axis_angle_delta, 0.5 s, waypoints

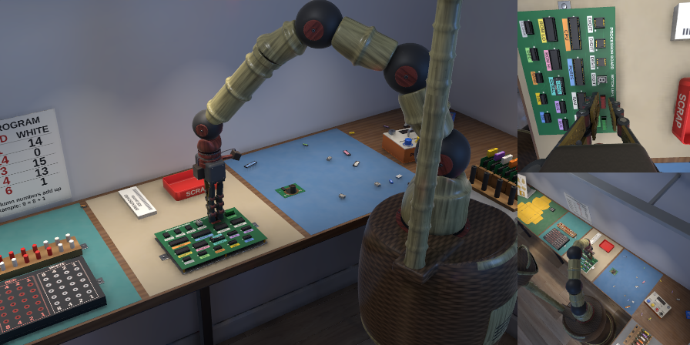R 584 255 45, 0 0 -100, 96 -26 0, 19. Base. Camera -520 1213 990, 60 -63 -49, -73 -69 -1

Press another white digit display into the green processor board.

position: -0.6 -1.0 2.8; rotation: -0.31 0.32 0.90 0.6; gripper: 3.1
